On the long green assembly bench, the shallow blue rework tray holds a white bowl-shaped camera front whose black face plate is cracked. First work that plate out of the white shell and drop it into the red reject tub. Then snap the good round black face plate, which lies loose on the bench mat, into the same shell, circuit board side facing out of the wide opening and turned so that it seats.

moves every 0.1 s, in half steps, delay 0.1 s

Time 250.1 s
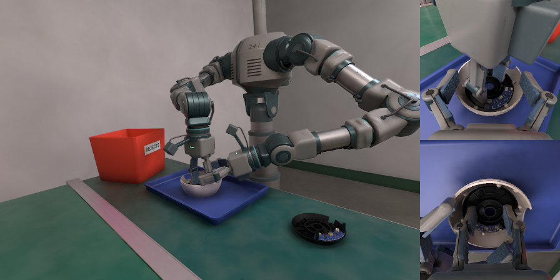C512 R490562393499600500431500572043e475498471 L492554393405529511512500599096e621520387

R499520503499516498500
hold
hold
R499514503502500499500 L504532505
R499508503502494499500
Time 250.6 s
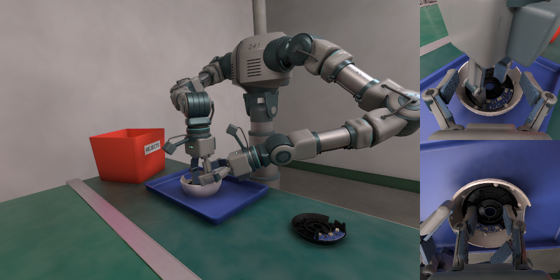C512 R490562393499600499436500577043e475499471 L492554393405529511512500599096e621520387

R499504503501488497500
R499500503501484497500
R499500503502484499500
R499500503500484500500
R499500503500486500500
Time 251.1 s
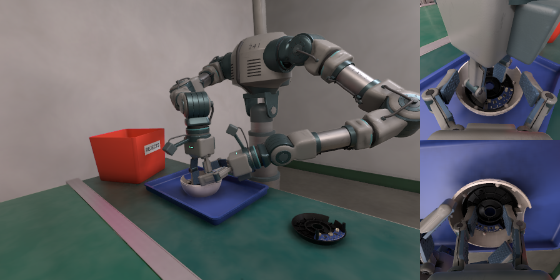C512 R490562393500600500431500572043e475498471 L492554393405529511512500599096e621521387

hold
hold
R499496503500500500500 L504534505
R499494503500506500500 L504536505
R499492503500512500500
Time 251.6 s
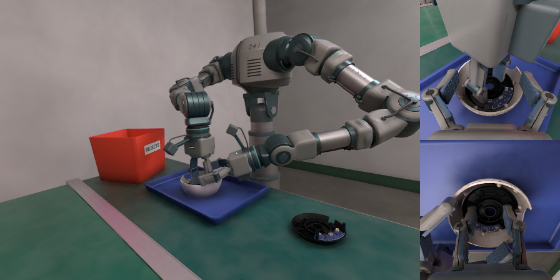C512 R490562393500600499429500571043e474498472 L492554393405529511512500599096e621520387

R499490503500516500500
R500490500502516499500
R500490500500516500500
R500490500500514500500
hold
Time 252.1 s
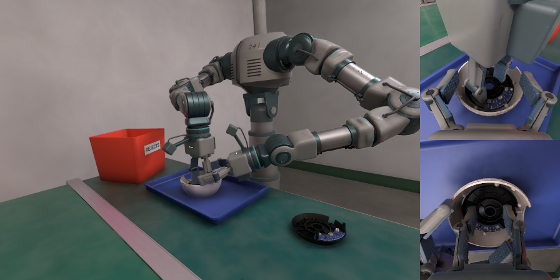C512 R490562394500600500435500576043e474499472 L492554393405529513513500599096e620518385

hold
R500494500500502500510
R498498501500500500507
R498500501 L506532504
L505526502
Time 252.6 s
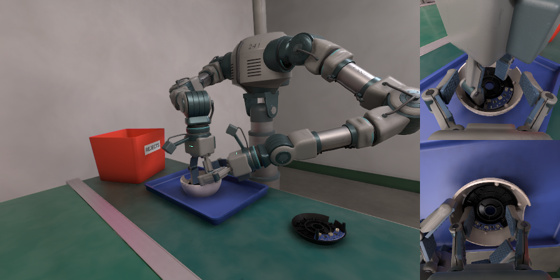C512 R490561394500600500435500576053e474498472 L492554393405529513513500599096e620518385

R498498501500500500500 L505522502
R500488500 L505518502
R498476501
R495464502 L506518504
R492450506498498501500
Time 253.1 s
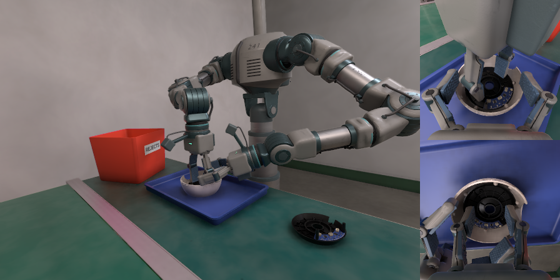C512 R490557393500600500435500576050e473496472 L492554393405530512513500599096e621520386

R486438508496496502500
R482428515491490504500e463480519 L505516502
R479422523486484508500 L503512503
R477418532481478511500 L503502503
R476416539475472513500 L505492502501498493500
